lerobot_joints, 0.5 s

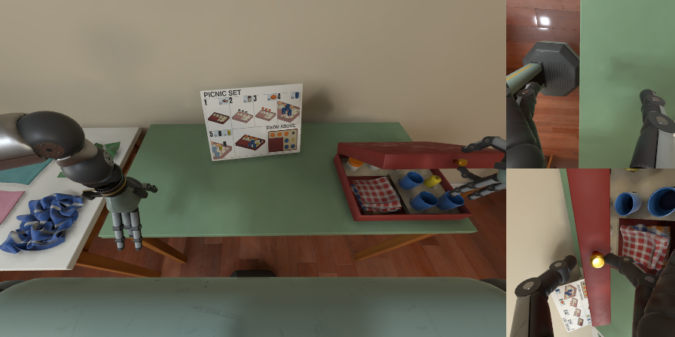R joints 121 120 -98 119 -68 -4 -91, 430 -583 283, 71 -1 -70, -70 1 -71, 36, tips 0 -28 145, 23 102 130, 0 26 146, -23 95 136. L joints 117 73 -122 140 -81 0 -25, 338 322 153, -1 1 -100, 100 0 -1, 126, tips 0 76 144, 23 -103 129, 0 -74 146, -23 -103 129. Torso joints 773. Base. Head 0 54. Camera 125 -1 670, 58 0 -81, 0 -100 0
{"right_j1.pos": 121.3, "right_j2.pos": 119.6, "right_j3.pos": -98.3, "right_j4.pos": 119.2, "right_j5.pos": -68.4, "right_j6.pos": -4.4, "right_j7.pos": -91.0, "right_grip.pos": 29, "right_thumb_x.pos": 0.0, "right_thumb_y.pos": -27.7, "right_thumb_z.pos": 144.9, "right_index_x.pos": 23.0, "right_index_y.pos": 102.0, "right_index_z.pos": 129.7, "right_middle_x.pos": 0.0, "right_middle_y.pos": 26.1, "right_middle_z.pos": 146.5, "right_ring_x.pos": -23.0, "right_ring_y.pos": 94.6, "right_ring_z.pos": 135.9, "left_j1.pos": 116.6, "left_j2.pos": 72.6, "left_j3.pos": -121.6, "left_j4.pos": 140.2, "left_j5.pos": -80.6, "left_j6.pos": 0.4, "left_j7.pos": -24.8, "left_grip.pos": 100, "left_thumb_x.pos": 0.0, "left_thumb_y.pos": 75.8, "left_thumb_z.pos": 144.3, "left_index_x.pos": 23.0, "left_index_y.pos": -102.9, "left_index_z.pos": 129.0, "left_middle_x.pos": 0.0, "left_middle_y.pos": -74.2, "left_middle_z.pos": 146.5, "left_ring_x.pos": -23.0, "left_ring_y.pos": -102.7, "left_ring_z.pos": 129.1, "t1.pos": 773.1, "forward.pos": 0.0, "left.pos": 0.0, "turn_left.pos": 0.0, "pan.pos": -0.1, "tilt.pos": 54.3}

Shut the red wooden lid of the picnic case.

{"right_j1.pos": 121.4, "right_j2.pos": 125.7, "right_j3.pos": -103.1, "right_j4.pos": 120.8, "right_j5.pos": -63.3, "right_j6.pos": -5.5, "right_j7.pos": -96.5, "right_grip.pos": 51, "right_thumb_x.pos": 0.0, "right_thumb_y.pos": -39.4, "right_thumb_z.pos": 144.9, "right_index_x.pos": 23.0, "right_index_y.pos": 102.8, "right_index_z.pos": 129.3, "right_middle_x.pos": 0.0, "right_middle_y.pos": 43.2, "right_middle_z.pos": 145.8, "right_ring_x.pos": -23.0, "right_ring_y.pos": 99.3, "right_ring_z.pos": 131.3, "left_j1.pos": 116.5, "left_j2.pos": 72.6, "left_j3.pos": -121.6, "left_j4.pos": 140.1, "left_j5.pos": -80.5, "left_j6.pos": 0.3, "left_j7.pos": -24.9, "left_grip.pos": 100, "left_thumb_x.pos": 0.0, "left_thumb_y.pos": 75.6, "left_thumb_z.pos": 144.4, "left_index_x.pos": 23.0, "left_index_y.pos": -102.8, "left_index_z.pos": 129.0, "left_middle_x.pos": 0.0, "left_middle_y.pos": -74.1, "left_middle_z.pos": 146.6, "left_ring_x.pos": -23.0, "left_ring_y.pos": -102.2, "left_ring_z.pos": 129.2, "t1.pos": 773.9, "forward.pos": 0.0, "left.pos": 0.0, "turn_left.pos": 0.0, "pan.pos": 0.0, "tilt.pos": 54.3}
